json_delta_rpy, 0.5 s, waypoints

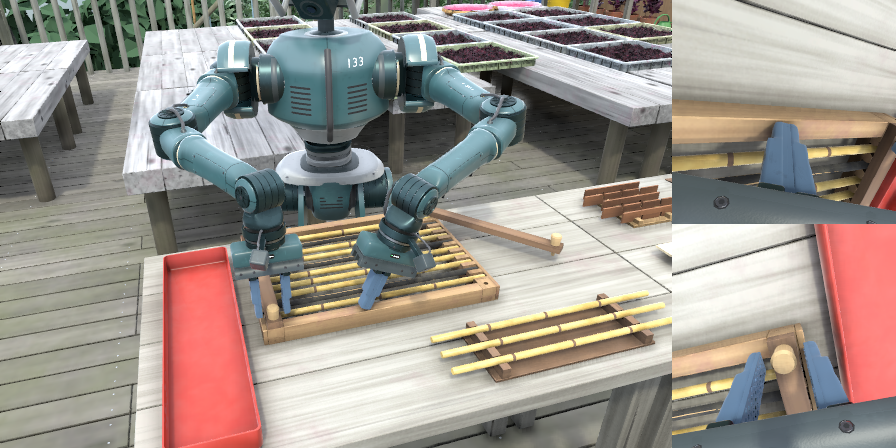R 611 -116 867, 10 2 -100, 22 -98 1, 36. L 577 46 847, 11 -39 -91, 20 -89 40, 0. Base. Camera 1347 -24 1429, -88 2 -48, 4 100 -2

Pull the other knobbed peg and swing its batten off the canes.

{"right": {"position": {"x": 1.3, "y": 0.6, "z": -1.0}, "grip": 0.00}, "left": {"position": {"x": 0.0, "y": -0.1, "z": -8.9}, "rotation": {"roll": 0.3, "pitch": 0.2, "yaw": 0.0}}}
